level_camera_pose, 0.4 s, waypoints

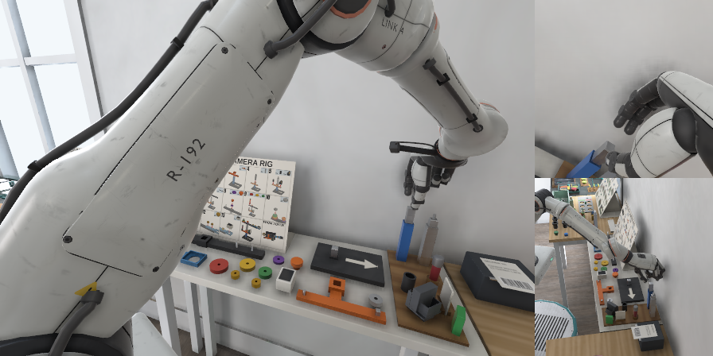R 420 259 628, 10 97 24, 36 -26 90, 39, tips 22 36 177, 34 96 178, 9 97 178, -14 57 94, -30 56 85. Camera 481, 0 31 95, 100 -1 0
R605565407510597524536474590039t500500500i500500500m500500500r500500500l500500500

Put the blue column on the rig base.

R605586408511596525536473589039l500500499
